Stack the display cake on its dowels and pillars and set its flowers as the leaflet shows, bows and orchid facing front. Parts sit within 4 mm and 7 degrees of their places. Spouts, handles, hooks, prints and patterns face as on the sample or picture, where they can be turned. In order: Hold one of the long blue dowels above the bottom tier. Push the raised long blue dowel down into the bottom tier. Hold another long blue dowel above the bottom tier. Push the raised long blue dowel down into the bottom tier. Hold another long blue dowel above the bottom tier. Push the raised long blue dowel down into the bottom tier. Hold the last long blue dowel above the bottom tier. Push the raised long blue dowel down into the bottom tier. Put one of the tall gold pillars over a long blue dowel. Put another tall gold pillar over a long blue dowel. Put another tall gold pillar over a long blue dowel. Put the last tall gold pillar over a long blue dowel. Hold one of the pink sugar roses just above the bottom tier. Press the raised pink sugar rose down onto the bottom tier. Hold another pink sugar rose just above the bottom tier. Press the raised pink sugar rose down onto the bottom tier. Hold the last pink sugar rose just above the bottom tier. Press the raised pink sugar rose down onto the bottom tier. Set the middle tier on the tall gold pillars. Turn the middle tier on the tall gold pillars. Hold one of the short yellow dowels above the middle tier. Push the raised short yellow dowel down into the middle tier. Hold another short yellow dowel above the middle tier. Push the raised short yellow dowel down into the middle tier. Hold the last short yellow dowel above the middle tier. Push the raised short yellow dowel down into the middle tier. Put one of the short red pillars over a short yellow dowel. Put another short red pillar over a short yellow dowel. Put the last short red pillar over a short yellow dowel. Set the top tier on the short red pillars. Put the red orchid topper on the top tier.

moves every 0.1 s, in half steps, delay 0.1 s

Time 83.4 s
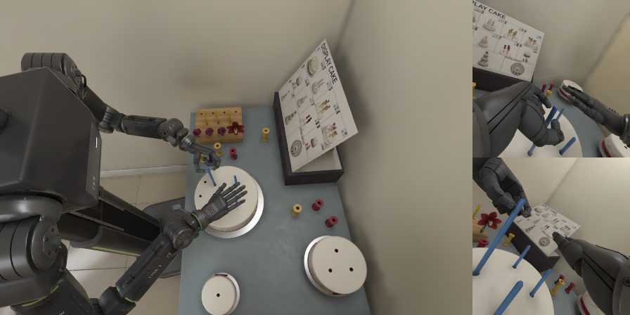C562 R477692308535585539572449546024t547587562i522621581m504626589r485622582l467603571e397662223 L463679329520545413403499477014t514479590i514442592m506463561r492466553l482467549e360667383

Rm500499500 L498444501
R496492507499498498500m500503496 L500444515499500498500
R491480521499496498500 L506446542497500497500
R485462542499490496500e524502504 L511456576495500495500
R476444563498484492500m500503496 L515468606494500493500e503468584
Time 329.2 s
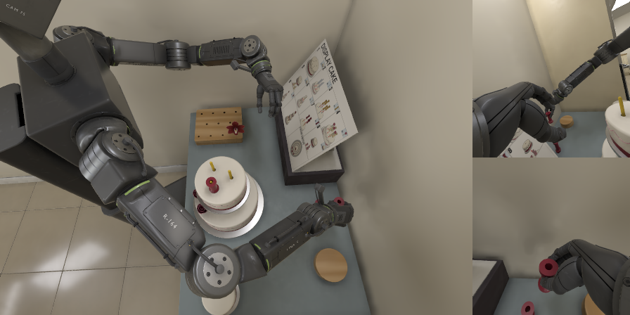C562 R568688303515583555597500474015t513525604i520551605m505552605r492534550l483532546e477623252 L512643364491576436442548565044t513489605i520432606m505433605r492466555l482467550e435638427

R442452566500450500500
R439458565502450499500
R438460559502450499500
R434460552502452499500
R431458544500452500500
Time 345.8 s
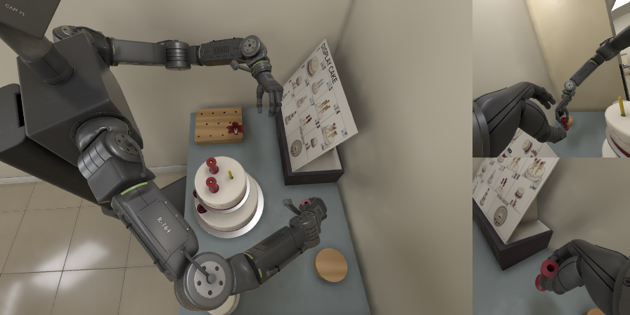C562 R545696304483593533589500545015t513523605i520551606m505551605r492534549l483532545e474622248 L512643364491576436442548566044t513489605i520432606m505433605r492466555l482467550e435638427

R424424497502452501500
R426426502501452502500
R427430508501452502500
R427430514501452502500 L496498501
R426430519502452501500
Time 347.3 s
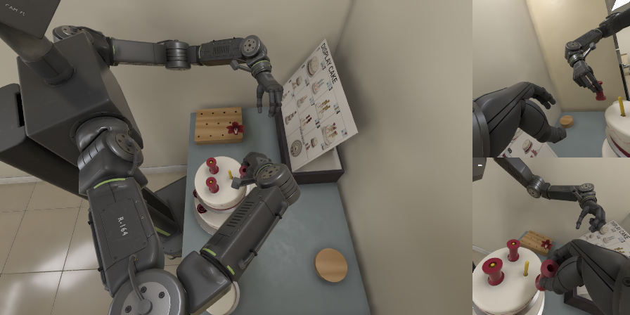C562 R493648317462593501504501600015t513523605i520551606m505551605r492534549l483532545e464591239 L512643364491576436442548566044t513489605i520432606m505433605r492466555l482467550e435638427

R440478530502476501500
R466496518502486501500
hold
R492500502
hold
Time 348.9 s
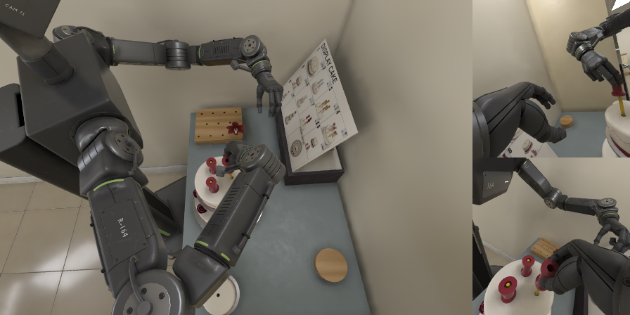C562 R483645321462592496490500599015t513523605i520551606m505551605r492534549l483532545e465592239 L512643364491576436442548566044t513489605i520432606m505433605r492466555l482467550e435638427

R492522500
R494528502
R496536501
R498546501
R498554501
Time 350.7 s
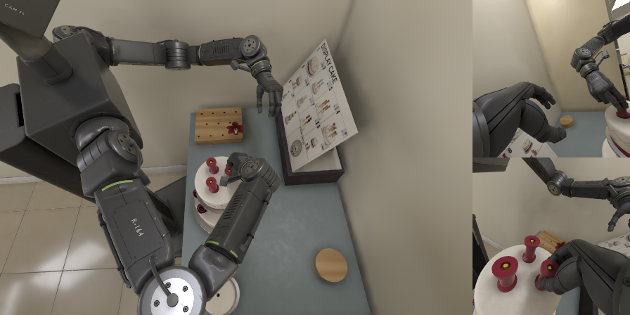C562 R484662321463593494490502599017t514522605i520551606m505551605r492534549l483532545e468600240 L512643364491576436442548565044t513489605i520432606m505433605r492466555l482467550e435638427

Rt500498500i500503500m500503500
Rt499493499i500510499m500508500r500500502l500500501
Rt499488499i500514499m500513500r500500503l500500503
Rt499491500i500512499m500512500l500500502
Rt499496500
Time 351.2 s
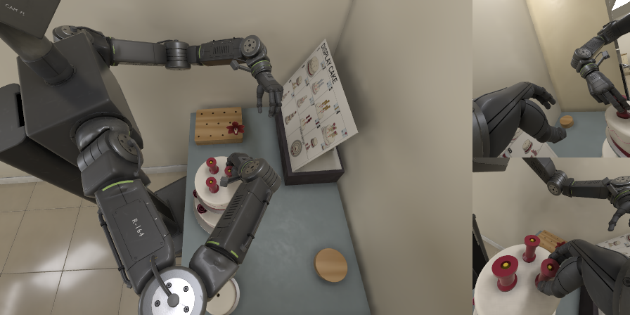C562 R484662321463593494490502599034t513515604i520561606m505560605r492534550l482532546e468600240 L512643364491576436442548566044t513489605i520432606m505433605r492466555l482467550e435638427

Rr500500502l500500501
hold
R496488501l500500501 L506500500501498498500
R496468501r500500502l500500501 L523502500504496493500
R498450501 L548502499508492483500
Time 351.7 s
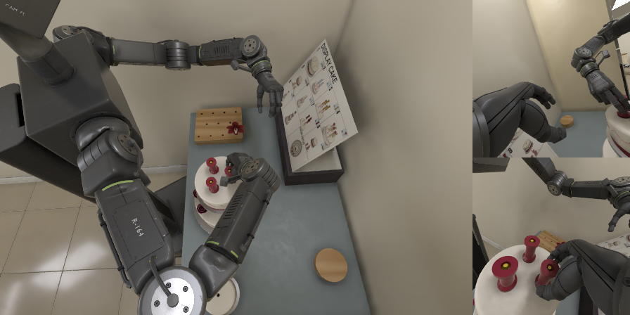C562 R484662321463593494490502599045t513511604i520568605m505568605r492534553l482532548e468600240 L513643364492576436442548565044t513489605i520432606m505433605r492466555l482467550e435638427

R499442498500504500500r500500502l500500501 L568500499509488474500e532464472
R512452490498512499500 L574490506512484468500e531452485
R533474478496524499500l500501501 L569472516515482465500e523446502
R555498468496534499500 L556454528515482465500e516444518
R566518463494542502500 L539440537514484467500e508452527
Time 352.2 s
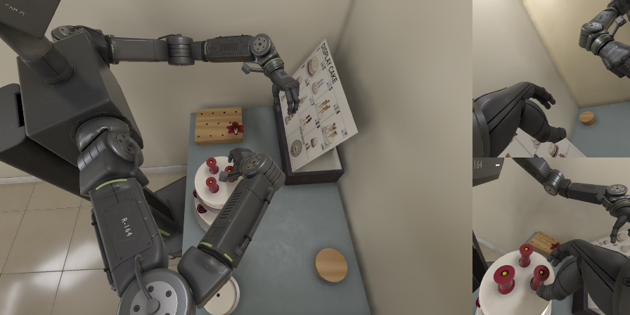C562 R487653319463593496499504600045t512511604i520568605m505568605r492534555l482533550e465593239 L528641365513581443446554564044t513489605i520432606m505433605r492466555l482467550e440631424

R570530460494546500500 L526446534511488472500e501466525
R566536461494546500500 L513468525507490479500
R564536463493546498500 L506488513505494488500
R559536465494548500500
R555536468493548498500 L497500503
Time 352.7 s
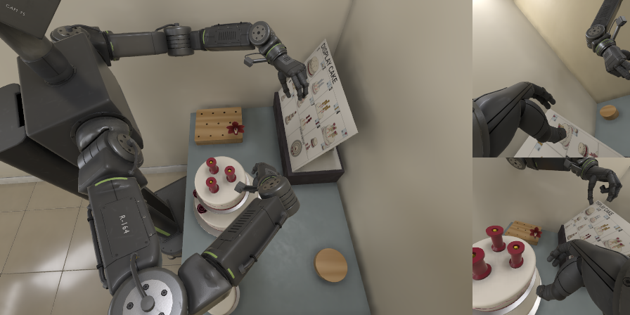C562 R502659311463593505531508595045t512511604i520568605m505568605r492534555l482533550e464590239 L534634371530581450450558564044t513489605i520432606m505433605r492466555l482467550e441625429

R551534469493548498500
R550532471493546498500
R549530474494546500500
R547530474494546500500
R547528476493548498500
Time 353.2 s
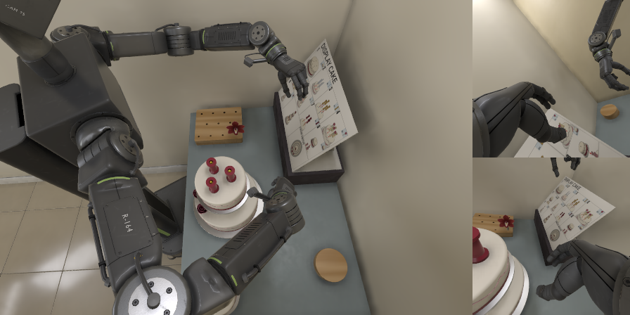C562 R514667305466593513562512577045t512511604i520568605m505568605r492534555l482533550e464590239 L534634371530581450450558564044t513489605i520432606m505433605r492466555l482467550e441625429

R545528477493548498500
R546526479493548498500
R546526479494546500500
R546526479494548500500
R546526479494548500500
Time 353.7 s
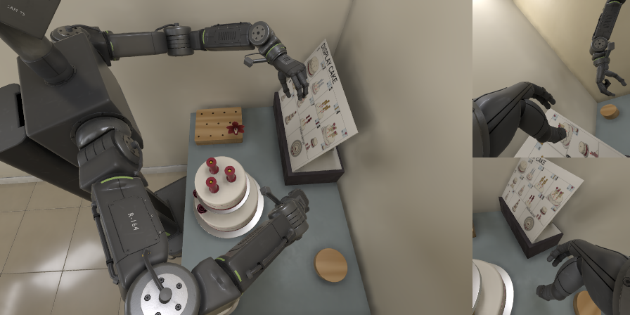C562 R525673301471594520585515550045t512511604i520568605m505568605r492534555l482533550e466591240 L534634371530581450450558564044t513489605i520432606m505433605r492466555l482467550e441625429

R546526481491548498500
R548526480491546498500
R551528481493548498500
R553528481493548498500
R555528482494548500500
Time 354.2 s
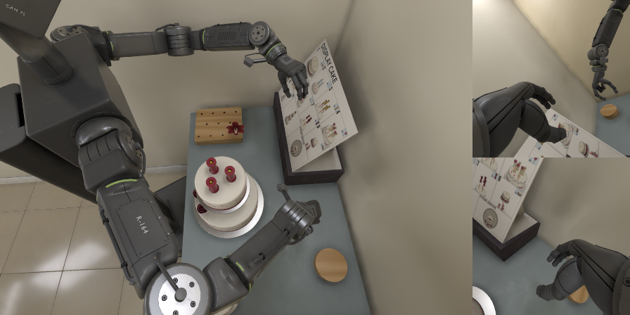C562 R537679297479595524597517517045t512511604i520568605m505568605r492534555l482533550e468600241 L534634371530581450450558564044t513489605i520432606m505433605r492466555l482467550e441625429

R558528484494548500500e511596518
R560530485494548500500e516600529
R565534486491548498500e522598540
R567538485491548498500
R568544485491548498500
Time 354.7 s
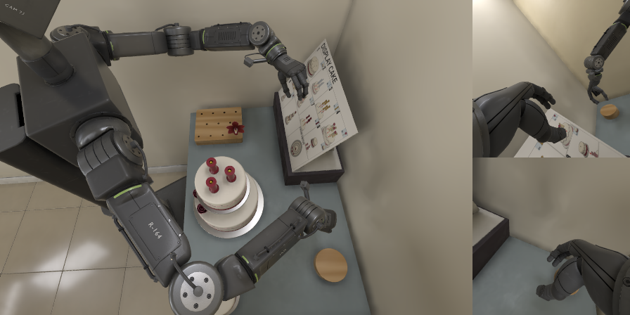C562 R551686293488596525597517482045t512511604i520568605m505568605r492534555l482533550e471619245 L534634371530581450450558564044t513489605i520432606m505433605r492466555l482467550e441625429

R567552487492546500500
R556556491494542500500
R538554495494536500500
R520540498495526497500
R506522500
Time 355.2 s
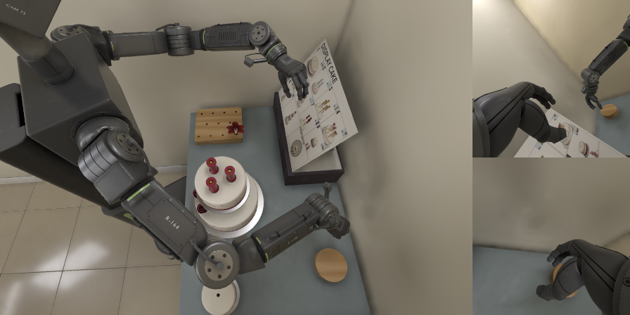C562 R564698290495597524586516452045t512511604i520568605m505568605r492534555l482533550e477635258 L534634371530581450450558564044t513489605i520432606m505433605r492466555l482467550e441625429

R501506502498504499500
R496500501
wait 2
Rt500499500i500502500
Rt500489501i500513499m500507500r500499505l501500501
Rt499474496i499528493m500519497r498507525l500500514
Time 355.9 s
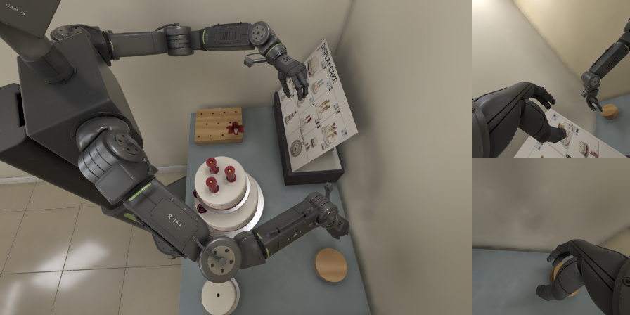C562 R564700290497597523584515449045t512511604i520568605m505568605r492534555l482533550e478638261 L534634371530581450450558564044t513489605i520432606m505433605r492466555l482467550e441625429

Rt500466489i498535487m499533491r496540541l497517533
Rt499471485i497525488m499532488r495569528l493552532
Rt499482488i498515491r498566506l491569505
Rt501492493i499507495m499512493r502535493l492553486
Rr503514493l499525483
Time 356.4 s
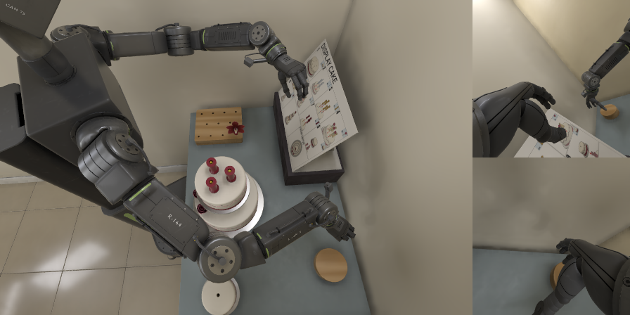C562 R564700290497597523584515449081t511472592i518607592m504605595r487595596l475580587e478638261 L534634371530581450450558564044t513489605i520432606m505433605r492466555l482467550e441625429

Ri500501499r502507496
Rt500500499l502502497 B497502498
B489506491
L494496500499500498500 B477513481
B465520471
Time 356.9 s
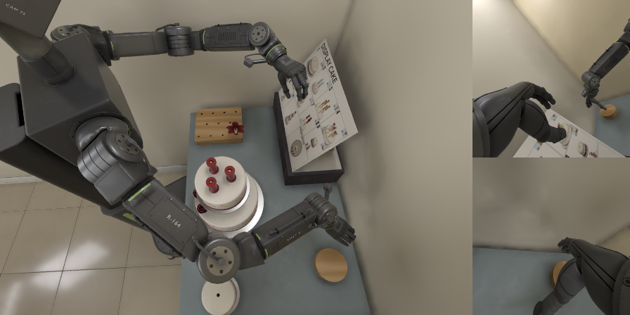C562 R564700290497597523584515448081t513469589i517610590m503611591r490611588l475604571e475638260 L534634370530581450450558565044t513489605i520432606m505433605r492466555l482467550e439625429

B455527463
B449531457
B446533454
B445533453
B448532456
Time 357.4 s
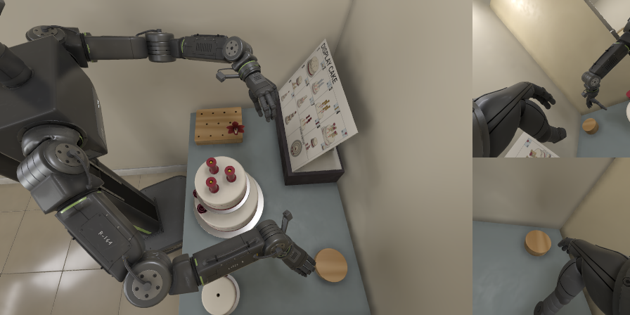C562 R526699267500597523576515437081t513469589i517610590m503611591r490611588l475603572e436638250 L507634351523581446460558571044t513489605i520432606m505433605r492466555l482467550e424625423

B453529460
L499500502 B461523467
B471517476
B484509486
hold
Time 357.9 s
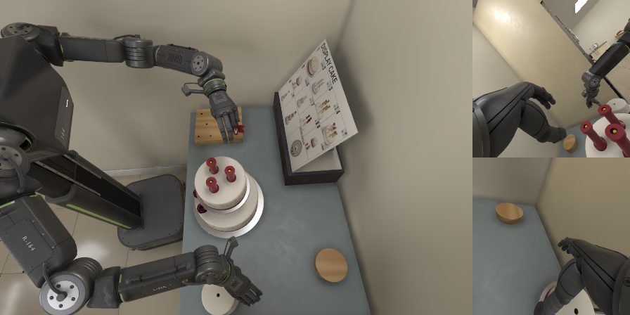C562 R488699250503597523567515428081t513469589i517610590m503611591r490611588l475603572e398638246 L481634336516581444470558575044t513489605i520432606m505433605r492466555l482467550e408625417

hold
hold
hold
hold
hold
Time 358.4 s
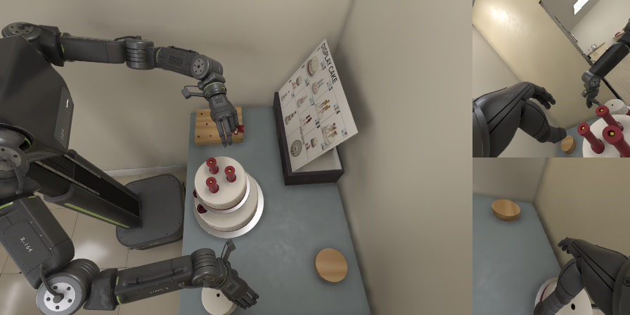C562 R488701249503597523567515427081t513469589i517610590m503611591r490611588l475603572e396638245 L482635335515581444470558576044t513489605i520432606m505433605r492466555l482467550e407625417

hold
hold
hold
hold
R496496501
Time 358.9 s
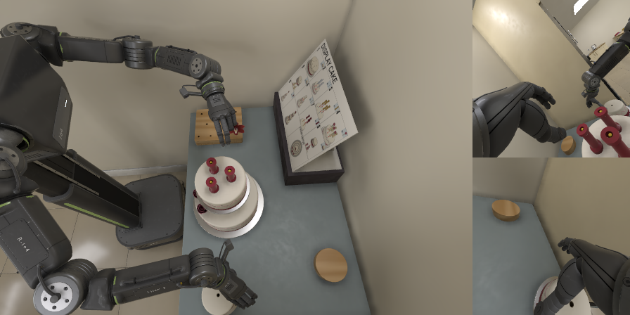C562 R487700249503597523567515427081t513469589i517610590m503611591r490611588l475603572e395638245 L481634335515581444470558576044t513489605i520432606m505433605r492466555l482467550e407625417

hold
R494498500t500502502i500498502m500497502r500497502l501498503 L497496505
R480502489497506497500t500505505i500495504m500494504r500494504 L507490519497498497500
R462506475494512493500i500495504m500494504r500495504 L521478538492496494500
R439514459490522486500i500496503 L538466568487492489500
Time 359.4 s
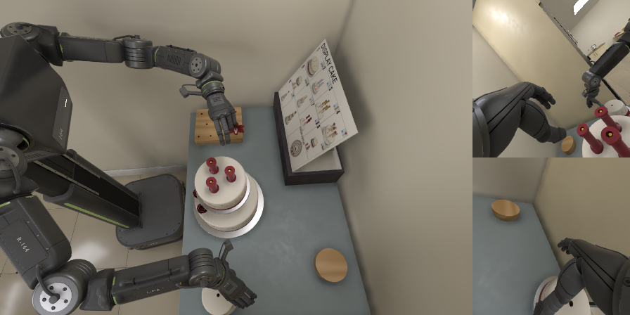C562 R486700249504597522566514426081t513471591i517608592m503608593r490608590l475602574e395638245 L481634336516581443470559575044t513489605i520432606m505433605r492466555l482467550e407625418

R420522452487528483500t500502501m500499500 L550456590481490485500
R419526454489528482500t500498499m500500501 L554456589481488485500
R429526464490522486500t500501500i500499501 L549464571484490488500
R456518477t500507504i500495503m500497502 L533478543
R478510490497506497500t500501500i500499500m500499500 L516490518495498497500
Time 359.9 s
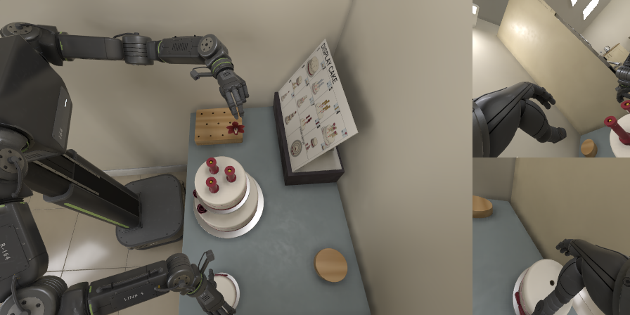C562 R472705239518598513553502415081t513474593i517604595m503605596r490606592l476601575e383633237 L491626351527572436472569566044t513489605i520432606m505433605r492466555l482467550e407624420

Rt500503502i500498501m500498500 L504496505
Rt500497498i500503498m500501499
hold
Rt500497499m500502500
Rm500501500
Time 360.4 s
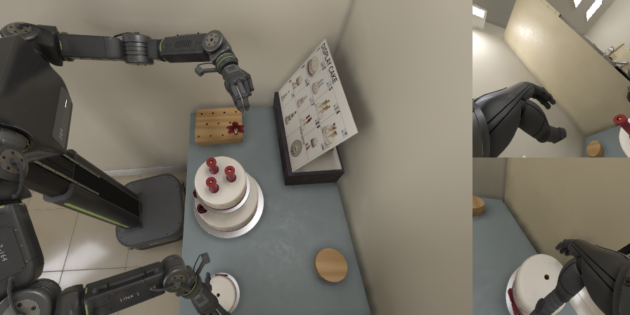C562 R470706238519597511551500414081t512476594i517603595m503604596r490606592l476601575e381633236 L494624354528570435472571564044t513489605i520432606m505433605r492466555l482467550e407623419

hold
hold
hold
R496514501
R496530499
R496544499
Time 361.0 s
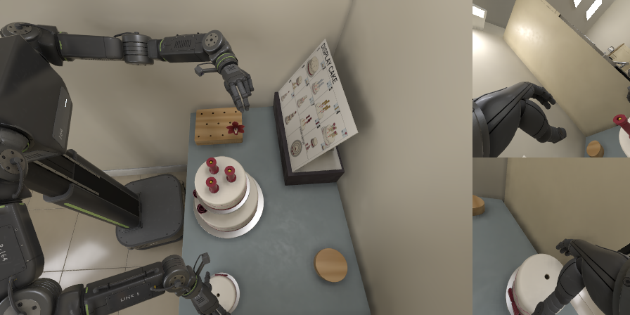C562 R470708238519597511551500414081t513474594i517604594m503605596r490606592l476601575e382633236 L494624354528570435472571564044t513489605i520432606m505433605r492466555l482467550e407623419

R498544499
R496532501
hold
hold
hold
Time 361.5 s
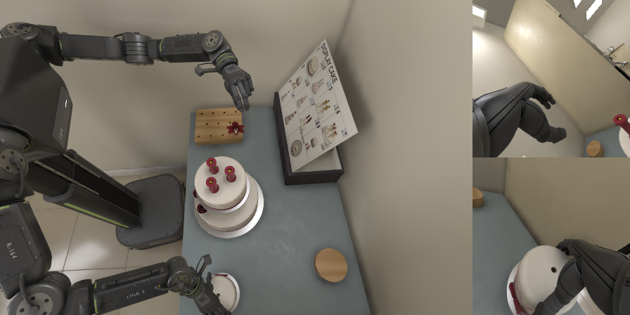C562 R470715237519597511551500414081t513474594i517604594m503605596r490605592l476601575e382639239 L494624354528570435472571564044t513489605i520432606m505433605r492466555l482467550e407623419

R499498502
Rt500503501i500499501m500497502r500497502l501498502
Rt500508505i500493506m500492506r500491506l501493506
Rt500511507i500489508m500488508r500488508l501490509
Rt500501501i500499500m500495503r500495503l500496504
Rt501503501i500496501m500501498
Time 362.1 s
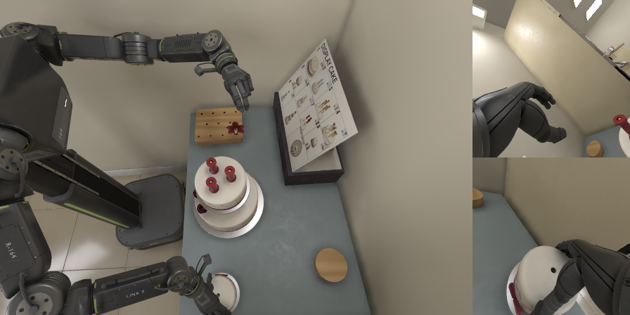C562 R470714237520597511551499414081t512476597i518603597m503600601r490597598l476593582e382639239 L494624354528570435472571564044t513489605i520432606m505433605r492466555l482467550e407623419

Rt500505502m500501497
Rt500510504i500492504m500496501l500497502
Ri500491504m500494502
Rt500508503i499490505m500493503r500498501
Rt499508503r500497501
Rt499509504i499490505
R496490501t499510504i499489505
R497480503
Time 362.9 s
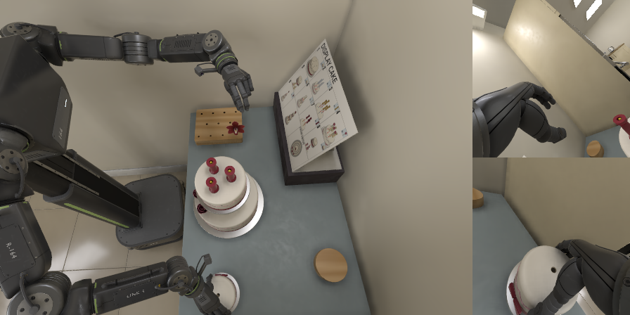C562 R470715237520597511551499414081t513481598i518601597m503600600r489597597l476591584e382639239 L494624354528570435472571564044t513489605i520432606m505433605r492466555l482467550e407623419

R499466504500496500500t500512504i499488505m501493502r501497501
R498446509500492500500
R497418519500482500500t500514505i499488505m501493502
R497390532500472500500e500412463
R498374544500464500500t500515505i499486505m501492502r501496502e500396463
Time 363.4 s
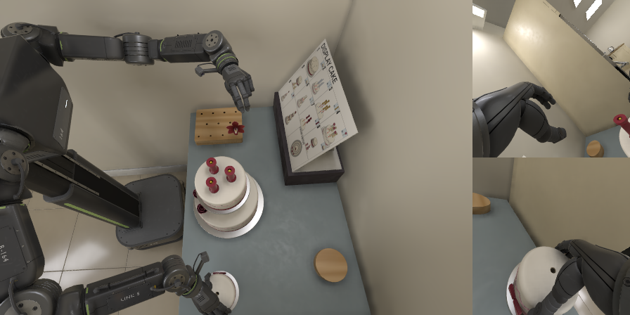C562 R470706239519597512556500417081t512481598i518600598m503599600r490597598l476591584e381634236 L494624353528570435472571564044t513489605i520432606m505433605r492466555l482467550e407623419

R500368552500458500500t500517505e506386469
R501372556500456500500e506384477
R502374558500454500500t500519506i499485506m501492502r501495502
R499382556500454500500
R500388558502454499500t500521506i499484506m501491502r501494502
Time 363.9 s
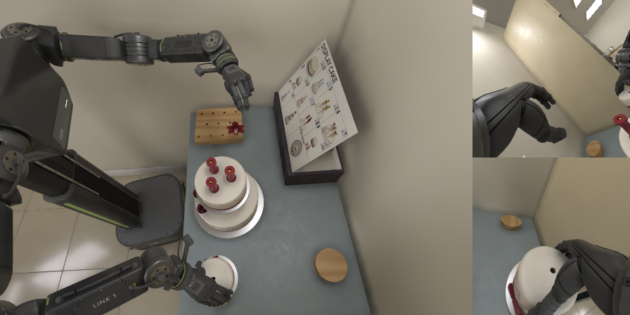C562 R471680250514598517579500438081t513481598i518600598m503599600r490596599l476591584e381609229 L494624354528570435472571564044t513489605i520432606m505433605r492466555l482467550e407623419

R500396560502454499500t500523506
R501402562502452499500
R501408564500452500500t499525507i498482506m501490502r501494502
R500414566499452498500
R501418570499454498500t500527507i498481506r501493503
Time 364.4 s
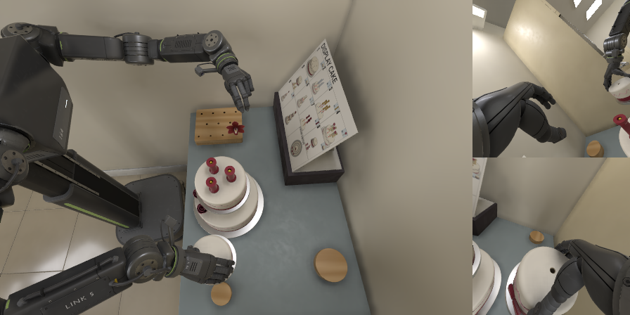C562 R471661263507598521595500469081t512481598i518600598m503599601r490596599l476591584e381592230 L494624354528570435472571564044t513489605i520432606m505433605r492466555l482467550e407623419

R502422574501454498500t500529507e506512500
R501424579502454499500e512534499
R501426579502454499500t500530507i499481506m501490502r501491503e523508506
R501428583500454500500e535462519
R501430591501452498500
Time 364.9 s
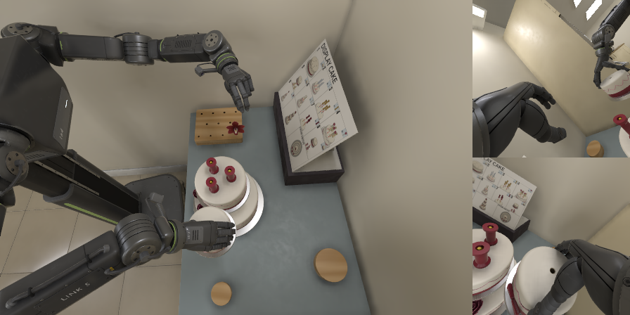C562 R472646279499598522600500502081t512481598i517599598m503598601r489595600l476591584e383592230 L494624353528570435472571564044t513489605i520432606m505433605r492466555l482467550e407623419

R502434603501452498500
R502436612502454499500
R504440617502454499500
R504446624502456499500
R504466624501458498500
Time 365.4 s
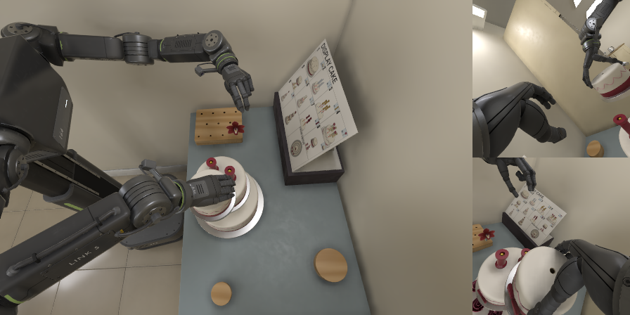C562 R472634301491598520593501536081t513481598i517599598m503598601r489595600l476591584e393577239 L494624354528570435472571564044t513489605i520432606m505433605r492466555l482467550e407623419

R504488617501462498500
R502516587502470499500
R501534554502478499500
R498530523502486499500t499529507r502491503
R498514507
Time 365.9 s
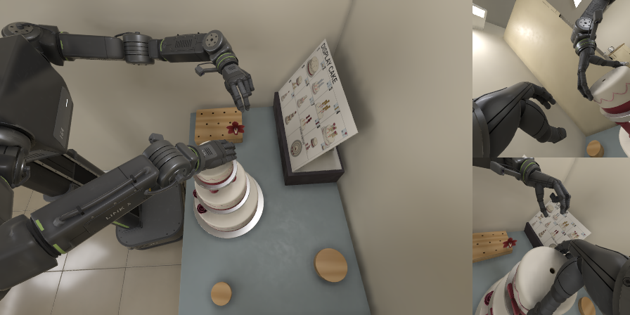C562 R473636320487597518582501558081t513481598i517599598m503598601r489595600l476591584e405572250 L494625354528570435472571564044t513489605i520432606m505433605r492466555l482467550e407623419

hold
hold
hold
Rt498529507i498480506r502490503
hold
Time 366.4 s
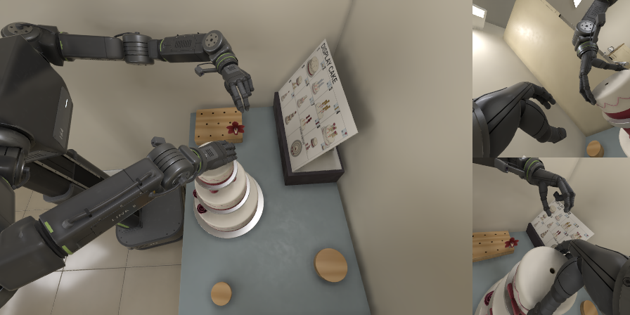C562 R473637321487597518581500559081t513481598i518599598m503598601r490595600l476591584e407574250 L494624354528570435472571564044t513489605i520432606m505433605r492466555l482467550e407623419

hold
hold
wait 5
R495492504
hold
hold
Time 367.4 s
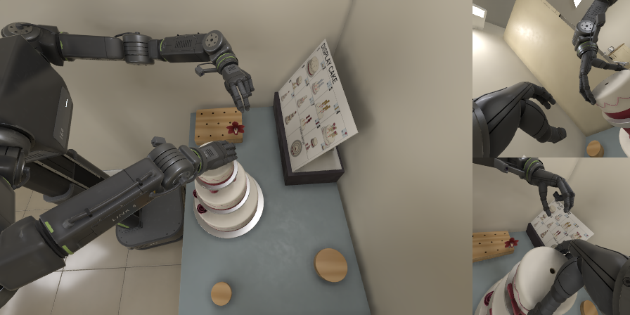C562 R473637321487597518581500559081t512480598i517599598m503598601r490595600l476591584e407574250 L494624354528570435472571564044t513489605i520432606m505433605r492466555l482467550e407623419

hold
R496494501
Rt499528507r503489503
R496498501500502500500
R496508501
R496516501498502501500
R496520501498502501500
R496518501
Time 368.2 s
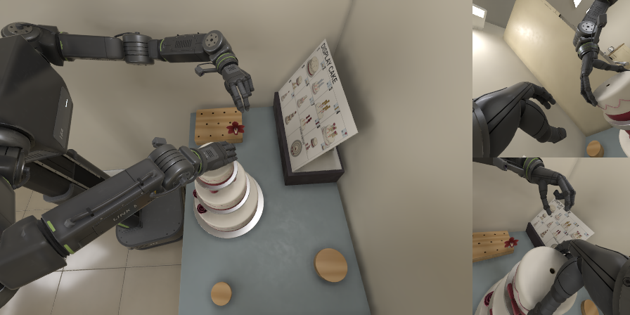C562 R473639321487597518581500558081t512480598i517599598m503598601r490595600l476591584e407574250 L494624354528570435472571564044t513489605i520432606m505433605r492466555l482467550e407623419

R496514501500502500500
R496508501
R496506499
hold
hold
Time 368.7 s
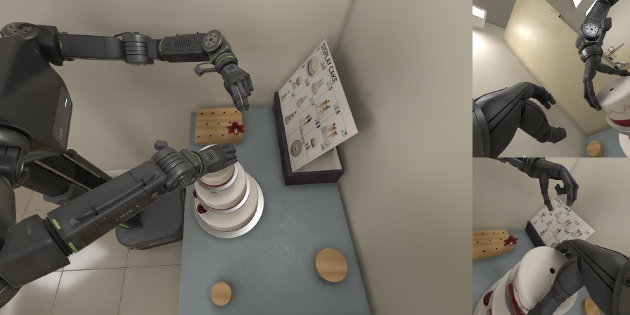C562 R473642321488597519582499557081t513480598i518599598m504598601r490595600l476591584e408575251 L494624354528570435472571564044t513489605i520432606m505433605r492466555l482467550e407623419

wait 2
R496508501t498513505i498490504m500495501r501494502
Rt499500500i500500501m500500501r500500501
Rt500499499i500501499m500501499r500501499l500501499
Rt499499499i500500499m500501499r500501499l500502499
Rt500498498i499500499m500501498r500501499l500503498
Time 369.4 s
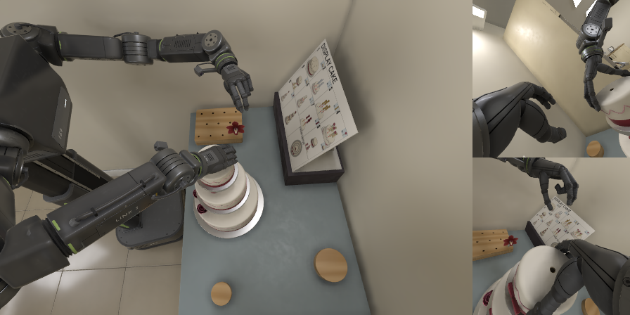C562 R473642320488597519582499557081t514479598i519602597m504600600r490597599l476591583e408575251 L494624354528570435472571564044t513489605i520432606m505433605r492466555l482467550e407623419

Rt497498498i499501499m500502498r500502498l500503498
Rt497493494i499506495m500507494r500509493l499509491
Ri499506494m500506495r500508494
Rt498495495i500504497r499507495
Ri500499501m500501500r499502498l500503497
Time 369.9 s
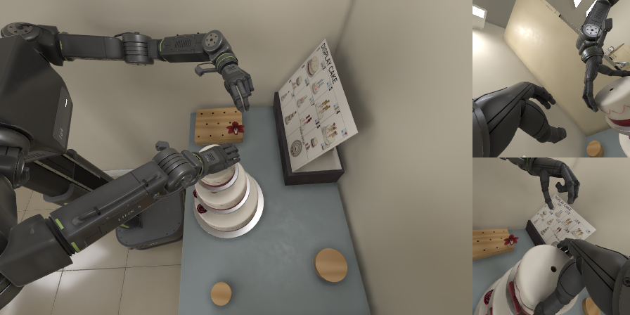C562 R473643321486597518582501557081t513471591i518608591m504607594r490606592l476599577e408575251 L494624354528570435472571564044t513489605i520432606m505433605r492466555l482467550e407623419

Rt499500499l499503497
hold
Rt499502501
Rt499502502
Rt500502502
Rt500502502
Rt500502502
Rt500502502
hold
Rt500502501
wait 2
R499482502
R499464502
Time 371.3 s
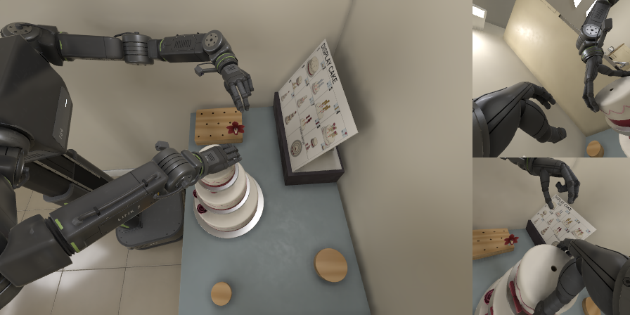C562 R473643320486597518582501557081t513472592i518606593m504607595r489607591l475603573e408575251 L494624354528570435472571564044t513489605i520432606m505433605r492466555l482467550e407623419

R497448503t500501501
R493446504t500499500
R475454507
R456466514501500498500
R435490533503498495500
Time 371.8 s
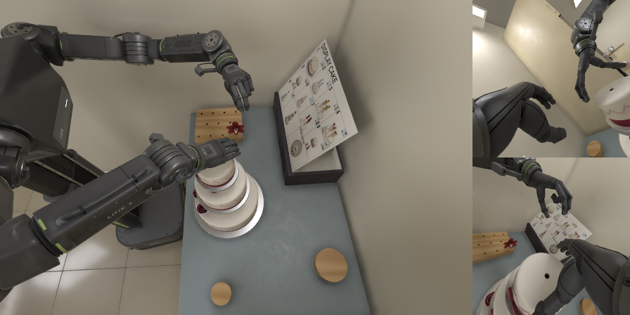C562 R472634321487597518582501557081t513473593i518606593m504607595r489607591l475603573e406572250 L494624354528570435472571564044t513489605i520432606m505433605r492466555l482467550e407623419

R419514552502498493500
R415530574504498491500
R417536590504498491500e517440560
R423536601504498493500e537472556
R426536606505498495500e555520539
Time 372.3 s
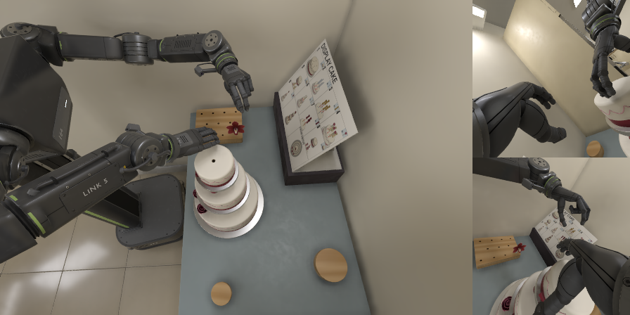C562 R457637332492598520581495558081t513473593i518606593m504607595r489607591l475603573e403563254 L494624353528570435472571564044t513489605i520432606m505433605r492466555l482467550e407623419

R430532605506498492500
R435530601506498492500
R445522586506500492500
R458518570
R473510543503500497500
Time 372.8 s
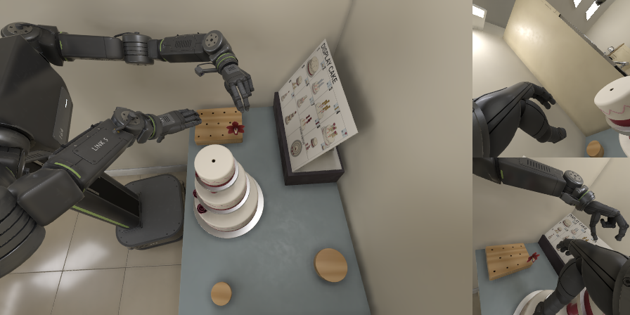C562 R444643351496598522580490559081t513473593i518606593m504607595r489607591l475603573e415569263 L494624353528570435472571564044t513489605i520432606m505433605r492466555l482467550e407623419

hold
hold
hold
R498498501
hold
